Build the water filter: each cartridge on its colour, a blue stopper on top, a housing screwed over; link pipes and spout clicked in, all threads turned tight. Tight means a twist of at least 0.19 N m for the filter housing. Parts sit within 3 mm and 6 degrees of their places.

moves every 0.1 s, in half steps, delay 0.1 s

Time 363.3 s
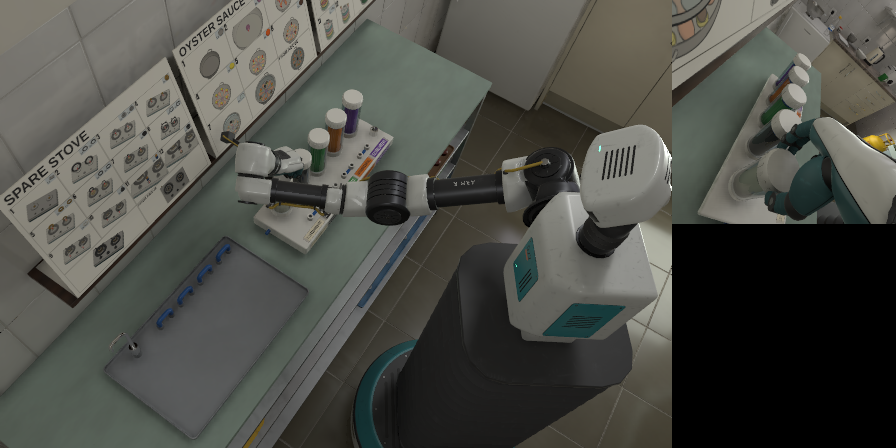C559 R490822475501600500564500577051t514513624i524579626m506579625r490542556l478542551e551775432

Rt500498500i500502500m500502500
Rt500496500i500504500m500504500
Rt500495500i500507500m500507500r500499502l500500501
Rm500505500r500497503l500500503
Rt501498500i499503500r500498506l500499504
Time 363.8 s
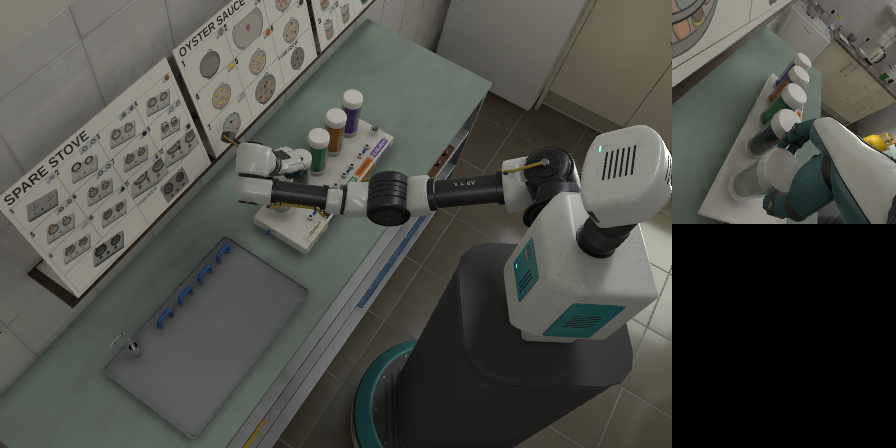C559 R490822475500600500564500577062t514508624i524584626m507585625r490542557l478542552e551776432

Rr500499504l501498506
R502496498500484500500r500500503
R502496498500456500500m500499500r500500502
R504498497500434500500t500501500r500500502
R506496497500418500500r500500502l500500501
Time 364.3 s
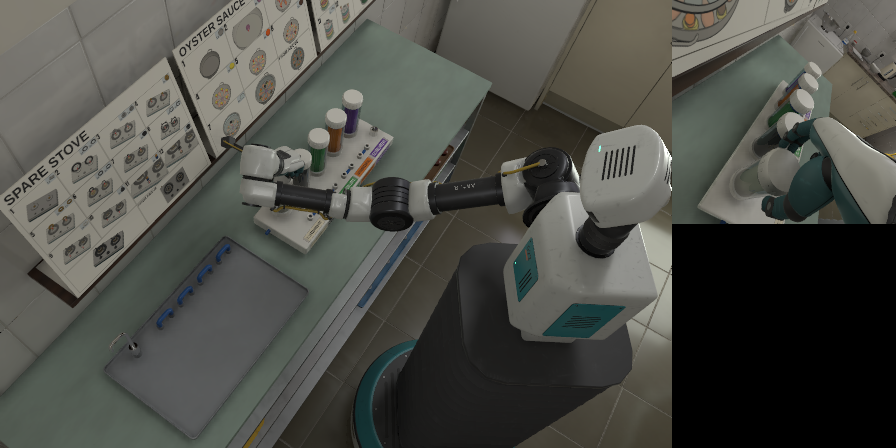C559 R490822475500600499549500587064t515507624i523586626m507586625r490540563l479540558e554780431

R504496497500402500500r500500502
R504498499500392500500r500500502
R502498500500388502500l501499501
R502496500500388502500r500500501
R502496498500386502500
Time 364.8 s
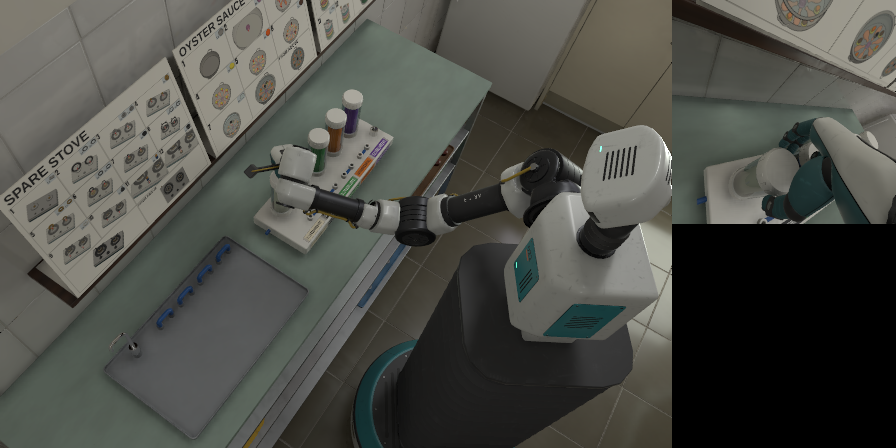C559 R490822475500600499465501594063t515508624i523586626m507586625r490540565l479539559e570801433

R502496498500386500500
R502496498500386500500
R502494498500386502500
R502496498498386502500
R502496498498386500500
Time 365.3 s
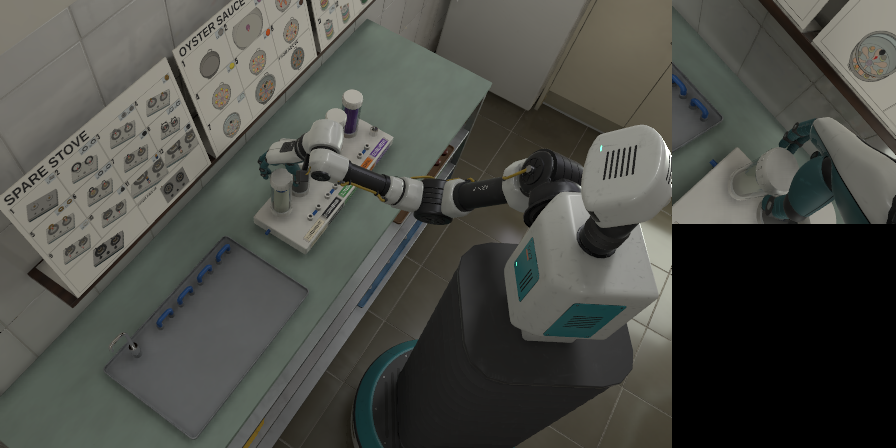C559 R490822475500600501403500524063t515508624i523586626m507586625r490540566l479539560e584806451

R502496498498386498500
R502494498498388500500
R502496498496390501500
R502494498496396501500
R502494498498404498500
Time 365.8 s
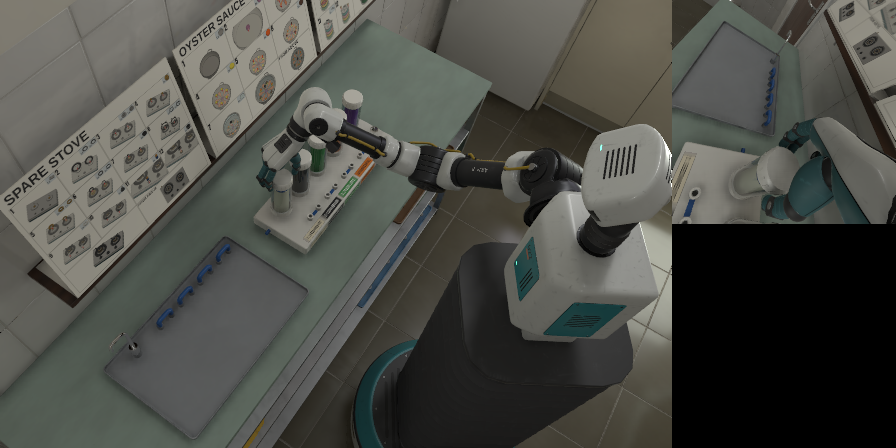C559 R490822475500600501425501434063t515508624i523586626m507586625r490540566l479539560e581795466

R502494498500414500500
R501494496500438500500
R503494495500468500500
hold
R506496499500500500500
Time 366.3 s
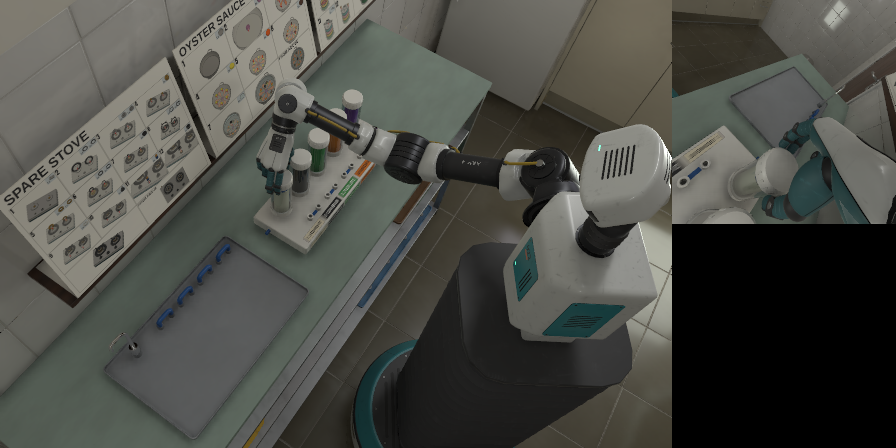C559 R490822475500600500468500405063t515508624i523586626m507586625r490540566l479539560e565780463

R504496499
Rt500508500i500492500m500492500
Rt500512500i500489500m500488500
Rt500512500i500489500m500488500
Rt500501500i500501500m500500499
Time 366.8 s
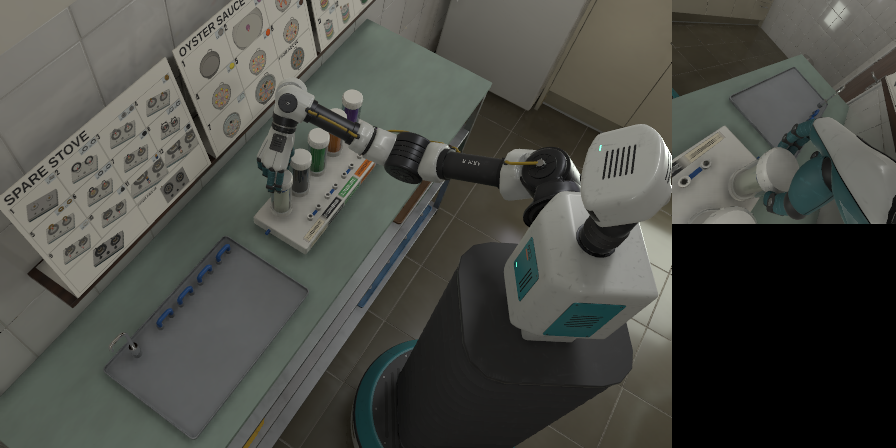C559 R490822475500600500468500405053t515513625i524580626m507580626r490540566l479539560e565780463

Rt500507499i500500499m499499498r500501498l500501498
Rt501512498i499498499m499497498r500500497l500500497
R504496497500510500500i499495500m500495499l501500497
R502496498500538500500t501513499i499492500m500491499r500500497l501500497
R502496498500566500500r500500497
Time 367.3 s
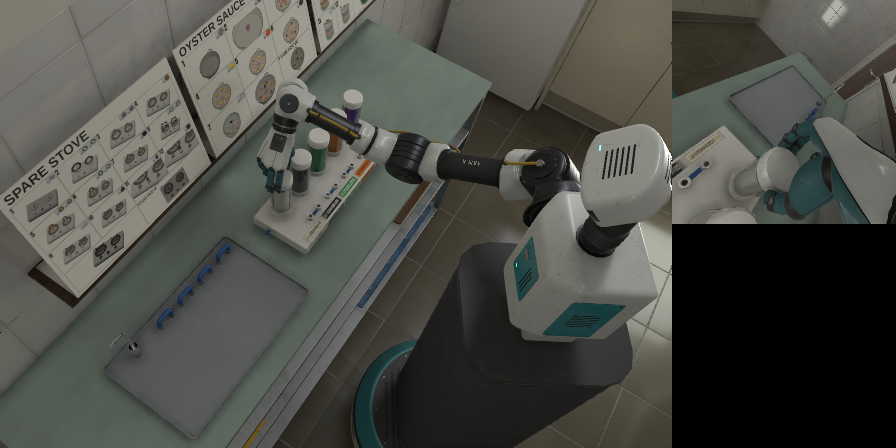C559 R490822475500600500464500407052t515514624i523581625m506581625r491540563l479539557e565781463

R504496497500586500500t500513499l500500498
R504496497500598500500r500500497l500500498
R504498497500608500500
R502498498500612500500r500501497l500501498
R501498496500614500500
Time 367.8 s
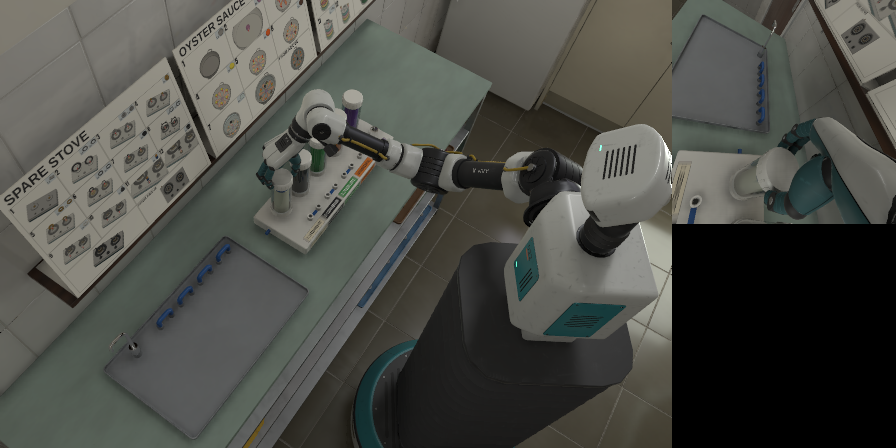C559 R490822475500600500408500460052t515514625i524580626m506580625r491540559l479539554e583796466

R502498498502614500500
R502498498502614500500r499501499l500501498
R502498498502614500500
R502498498502614500500
R502498498502616498500r500501499l500501499
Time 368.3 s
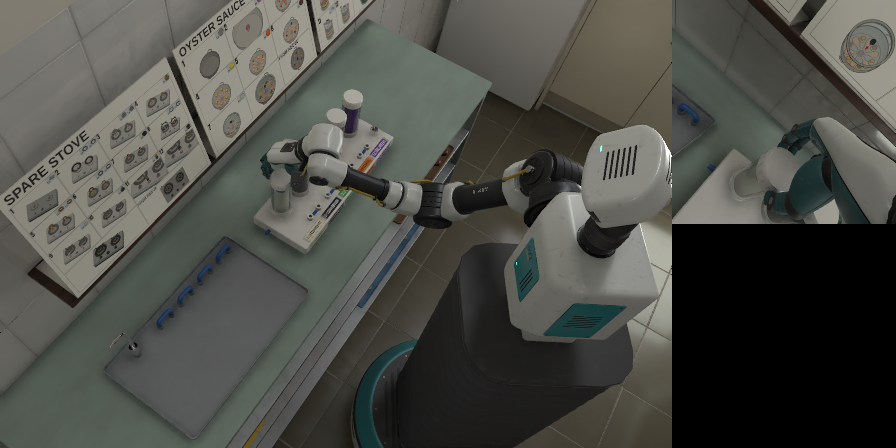C559 R490822475500600499416500553052t515513625i524580626m506580625r490541557l478541551e584807448

R502498498500614498500
R502498498500614498500
R502498498502614498500
R502498498502616498500
R502496498500608498500
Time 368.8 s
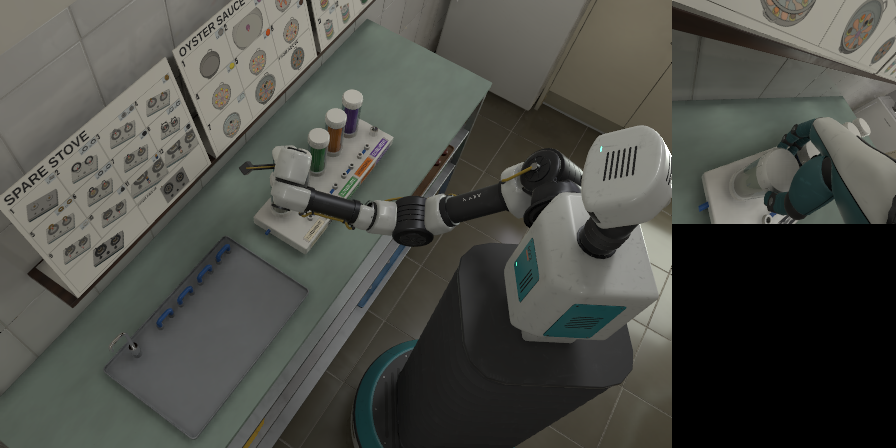C559 R490822475499600500497500600052t514513625i524579626m506580625r490542556l478542551e568799432

R502496498500592498500
R502496498500578498500
R504496497500564500500t503514498m500493499r500501500
R504496497500538500500
hold
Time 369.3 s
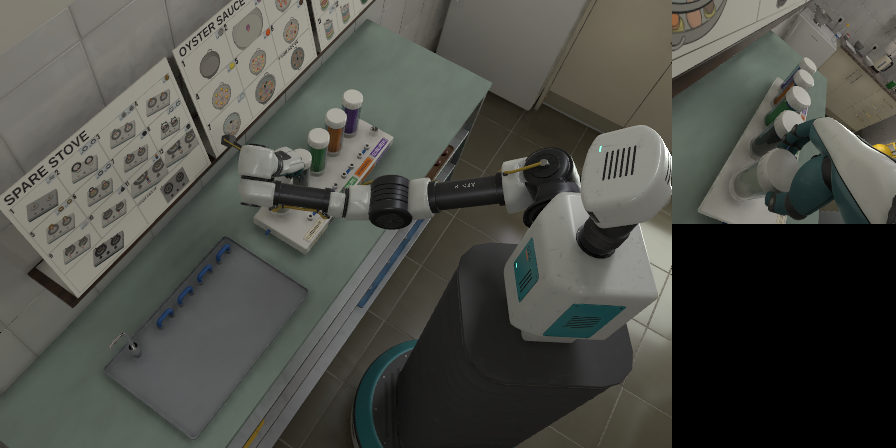C559 R490822475500600500562500578052t514513624i524579626m506580625r490542556l478542551e553778431

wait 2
Rt502509499i500496499m500496499
Rt500501500i500499500m500499500
Rt500498500i500502500m500502500
Rt500496500i500504500m500504500
Rt500495500i500506500m500506500r500499501l500499501
Rr500498504
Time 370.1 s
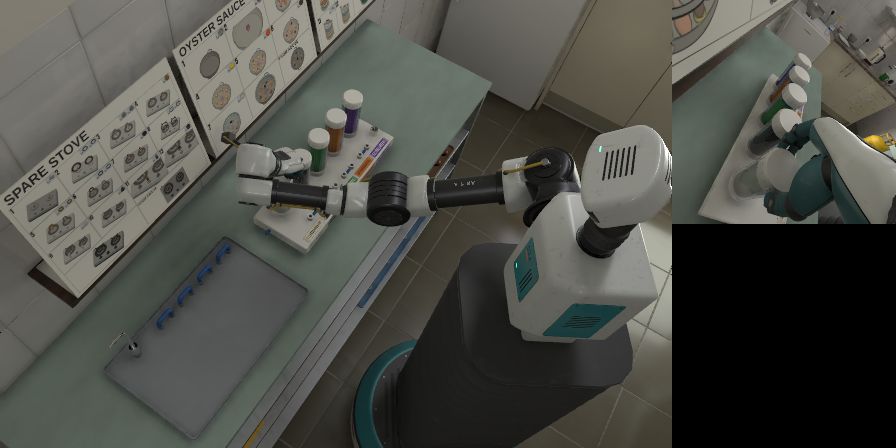C559 R490822475500600500564500577056t514511624i524582626m506582626r490543556l478542551e551776432

Rt501498500m500502500r500499504l500499504
Rr500499507l501497505
R504496497500490500500l501498506
R502496498500464500500r500499505
R504498497500440500500l500501503
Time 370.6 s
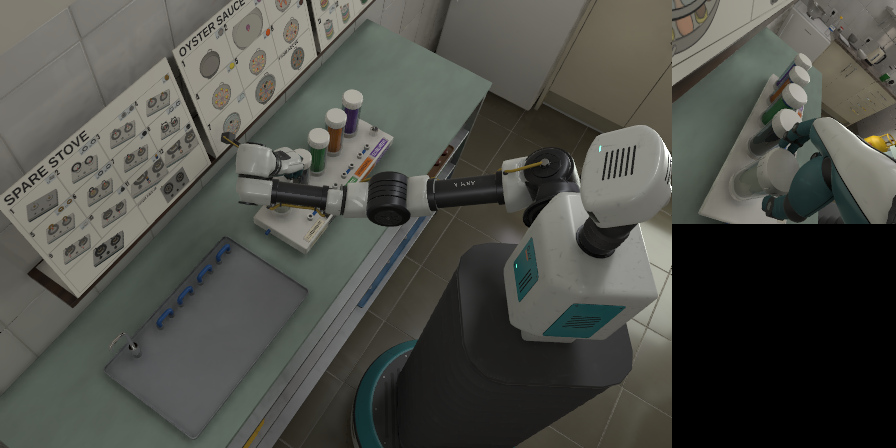C559 R490822475500600500562500578064t515507624i524586626m506586626r490541563l479539556e552777432

R504498497500424500500l500500502
R504496497500408500500
R502496498500396500500i500499500
R504498499500388500500
R504498499500386500500
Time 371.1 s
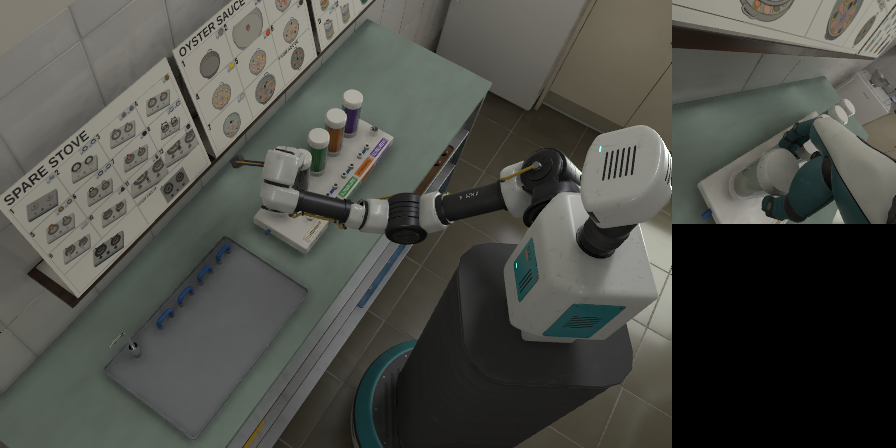C559 R490822475501600499499501600064t515507624i524586626m506586626r490540566l479539559e566796431

R502496498500386502500
R502494498500388502500
R502496498500386500500
R502496498498386500500
R502496498498386500500
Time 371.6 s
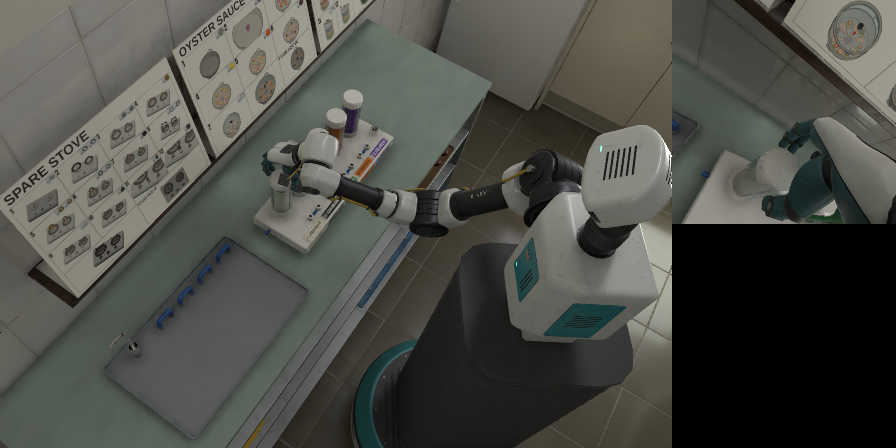C559 R491822475501600501417500556063t515507624i524585626m506586626r490540566l479539559e582807445

R502496498498386500500
R502496498498388500500
R502496498496388501500
R502494498496388501500
R500494498496394501500
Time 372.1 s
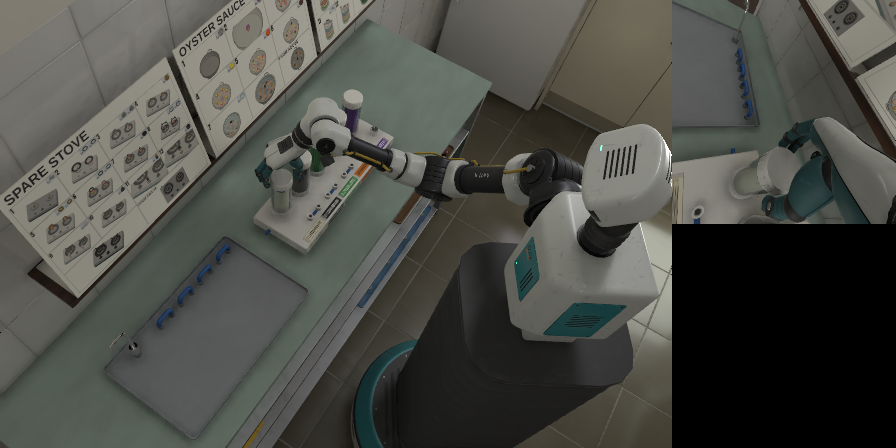C559 R491823475501600502407501462063t515507624i524585626m506586626r490540566l479539559e584799465

R500494498498402500500
R502494498498412500500
R504494497500430500500
R504494497500458500500
hold
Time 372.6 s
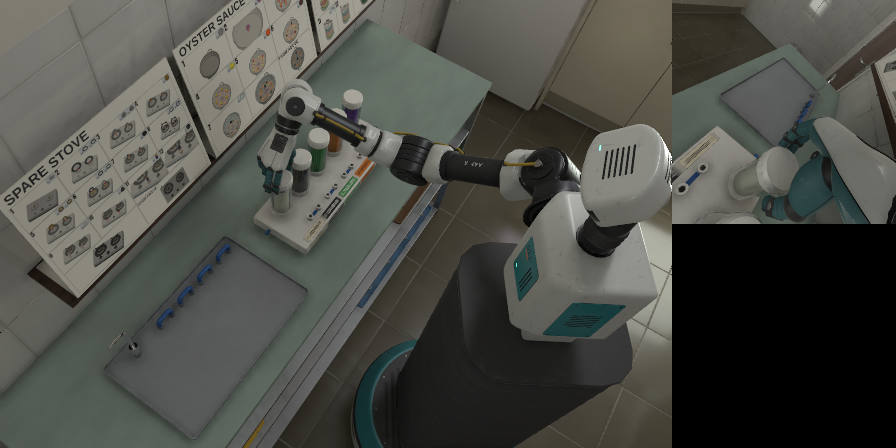C559 R490822475499600500462500408063t515507624i524585626m506586626r490540566l479539559e567782464

hold
hold
Rt500504500i500497500m500496500
Rt500513500i500489500m500488500
Ri500489500m500488500
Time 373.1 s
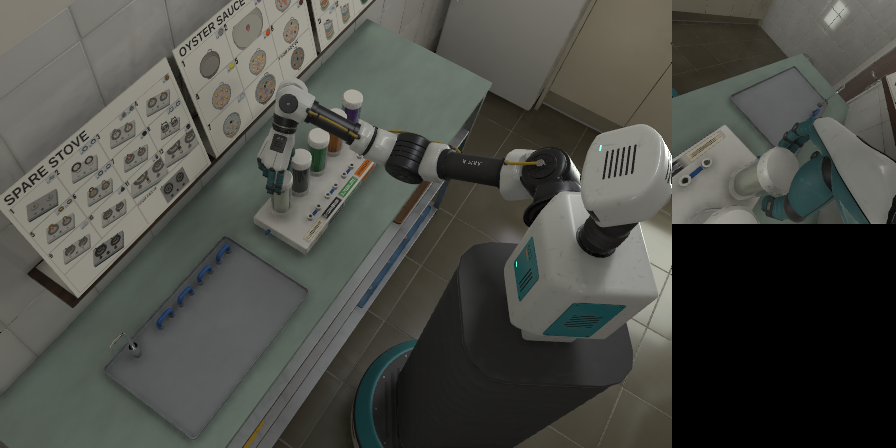C559 R490822475500600500468500405062t515508624i524585626m506585626r490540566l479539559e565780463

Rt500502500i500497500m500496500
Rt500504500i499500500m500500499
R504496499t500510499i499498499m500498498r500500497l501501498
R504496499500502500500t501513498i499496499m500495498
R502496498500526500500l501501497
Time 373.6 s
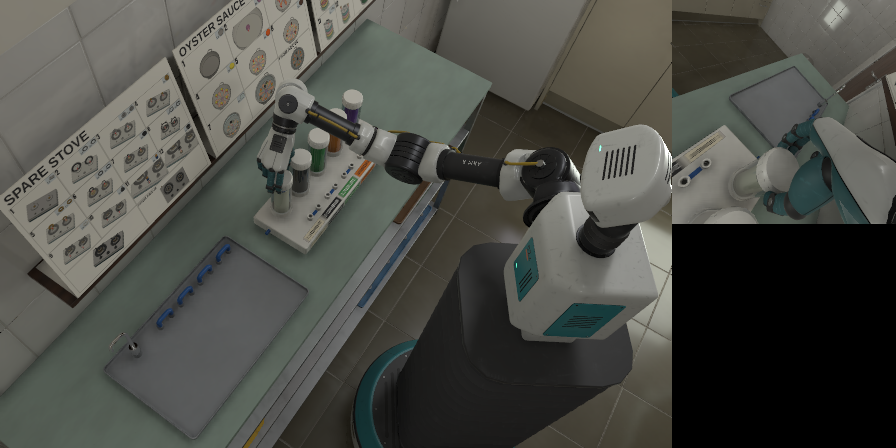C559 R490822475500600500468500405053t515513625i524581626m506581626r490540565l479539559e565780463

R502496498500556500500t501512498i499492499m500491498r500500497l501500497
R504494497500580500500
R504494497500594500500t500512499m500492499r500500497l500500498
R504496497500602500500r500500497l500500498
R501496496500608502500
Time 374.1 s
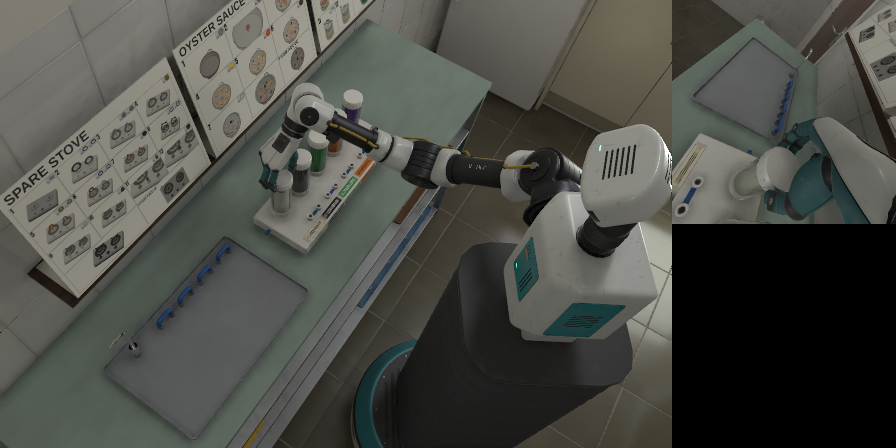C559 R490823475501600500427501432052t515514624i524581625m506581625r491540561l479539555e578792467

R501496496500612502500r499501497l500501498
R501496496500614500500
R502496498500614500500
R502496498500614500500t501513499r500501499l500501499
R502496498502616500500
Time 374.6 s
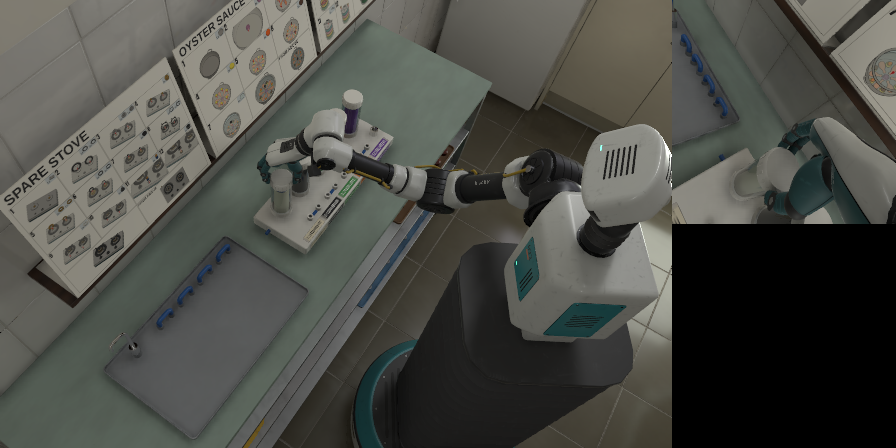C559 R490823475500600500402500518052t515514624i524580625m506580625r490541557l479541552e586805455

R502496498502616498500
R502496498502614498500r500502499l500501499
R502496498502614498500
R502496498502614498500
R502496498502614498500
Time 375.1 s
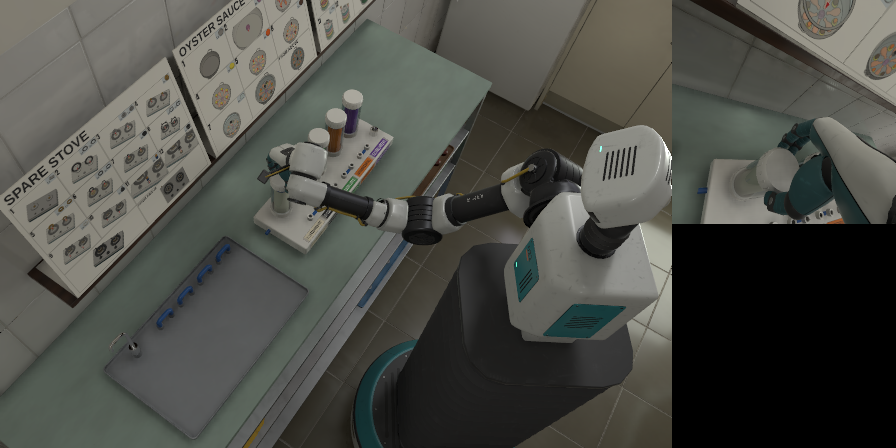C559 R490823475500600499461501592052t515513625i524580625m506580625r490543556l478542551e574803435

R502496498500612498500
R502496498500600498500t502515498
R502496498500584498500
R502496498500574498500
R504494497500548500500t504514499
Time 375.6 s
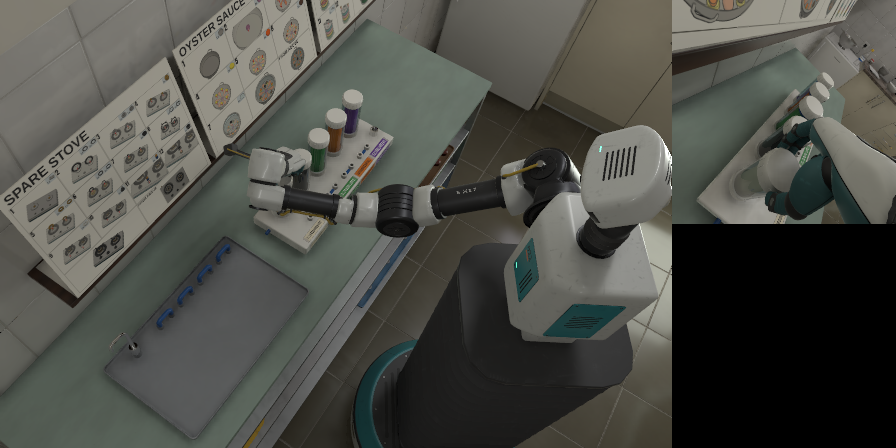C559 R490823475500600500546501589051t513513624i524580625m506580625r490543556l478542551e556784431

R504494497500522500500
hold
hold
Rt503511499i500495500m500494499
Rt501504500i500498500m500498500
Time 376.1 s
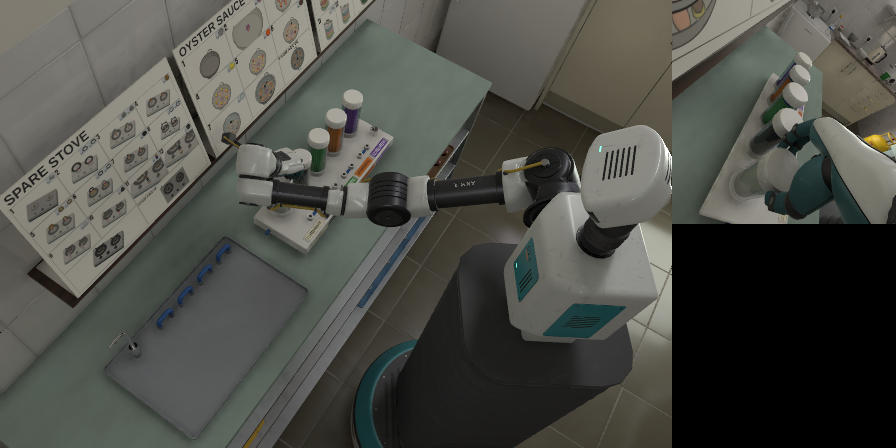C559 R490823475500600500564500577051t514513625i524580625m506580625r490543556l478542551e551776432

Rt499499500i500501500m500501500
Rt500497500i500503500m500503500
Rt500495500i500505500m500505500
Rt501495500i500505500m500505500r500499502l500500502
Ri500503500r500498506l501498505
Rt501499500m500501500r500499505l501496505
R504498497500496500500r500499503l500498504
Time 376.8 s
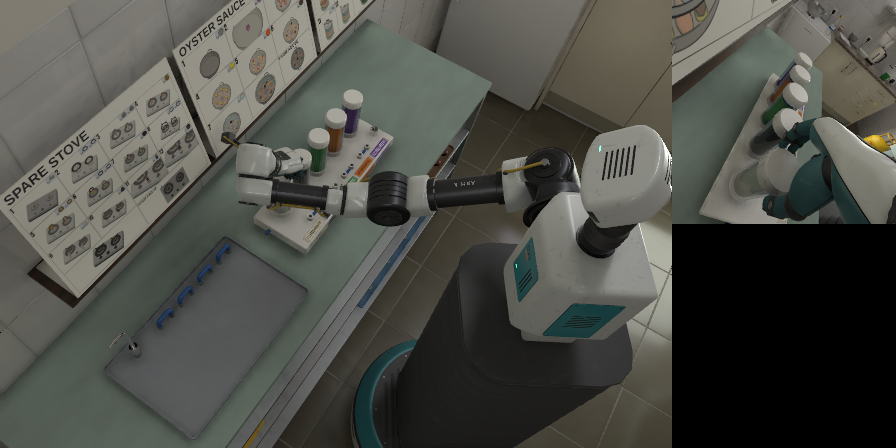C559 R490823475500600500564500577063t514508625i524586625m506586626r490542558l478542553e551776432

R504498497500474500500r500498504
R504496497500448500500l500500502
R504498497500430500500
R504496497500416500500r500500502l501500502
R504498497500400500500
